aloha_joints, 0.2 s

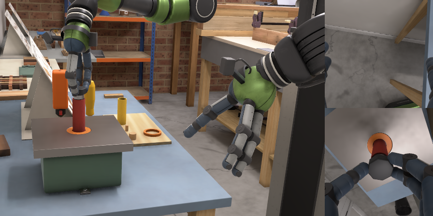R joints 2 25 76 30 -73 131, 669 -185 226, 0 0 -100, -70 -71 0, 25, tips 0 -21 144, 12 20 146, -12 22 147. L joints 16 14 84 53 -91 48, 647 243 221, 59 -17 -79, -27 -96 1, 126, tips 0 75 145, 12 -74 147, -12 -74 147. Torso joints 806. Base. Camera 1111 682 466, -60 -75 -28, -78 62 5
[0.275, 0.238, 1.460, 0.919, -1.584, 0.846, 1.00, 0.000, 0.075, 0.145, 0.012, -0.074, 0.147, -0.012, -0.074, 0.147, 0.029, 0.435, 1.324, 0.517, -1.276, 2.292, 0.20, 0.000, -0.021, 0.144, 0.012, 0.020, 0.146, -0.012, 0.022, 0.147, 0.806, 0.000, 0.000, 0.000]

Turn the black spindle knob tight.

[0.275, 0.237, 1.461, 0.920, -1.584, 0.846, 1.00, 0.000, 0.075, 0.145, 0.012, -0.074, 0.147, -0.012, -0.074, 0.147, 0.026, 0.429, 1.336, 0.509, -1.271, 2.312, 0.08, 0.000, -0.007, 0.139, 0.012, 0.009, 0.142, -0.012, 0.009, 0.143, 0.806, 0.000, 0.000, 0.000]
